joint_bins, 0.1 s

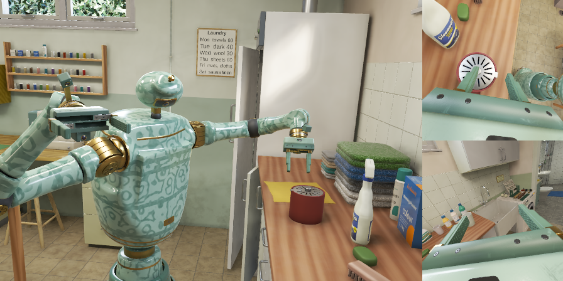R joints -25 73 95 137 -145 92 12, 376 -489 424, 95 -29 -7, -30 -96 1, 110. L joints 101 66 -74 98 -98 93 -59, 532 294 187, 25 -50 -83, -90 -44 -1, 60. Torso joints 285. Base. Camera 928 -932 558, -53 82 -22, 84 55 4

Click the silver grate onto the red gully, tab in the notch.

128 128 128 128 128 128 128 255 129 130 129 131 128 130 130 139 128 128 128 128
